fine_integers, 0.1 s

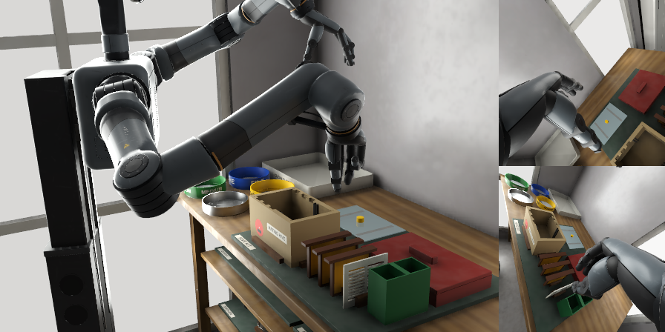R 506 -378 322, 0 9 -100, 51 86 8, 22, tips 17 27 124, 25 65 125, 6 66 125, -13 40 67. L 580 -9 520, 0 0 -100, -100 0 0, 96, tips 17 13 122, 29 -106 123, 6 -107 125, -18 -107 121. Base. Camera 217 -1350 659, 11 95 -29, 99 -12 -4
50633,-37800,32234,-8283,-30052,-1308,2183,1702,2741,12385,2515,6515,12492,560,6631,12475,-1308,4008,6692,58007,-936,51995,-22215,22204,-7,9600,1684,1265,12195,2906,-10598,12349,560,-10690,12459,-1799,-10703,12099,0,0,0

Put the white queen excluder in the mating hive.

52073,-36990,29036,-5365,-30709,-1528,1949,1703,2873,12377,2538,6252,12443,560,6384,12425,-1308,4007,6593,58058,-943,51971,-22216,22209,3,9600,1684,1263,12196,2906,-10597,12349,560,-10689,12459,-1799,-10703,12099,-15,0,2
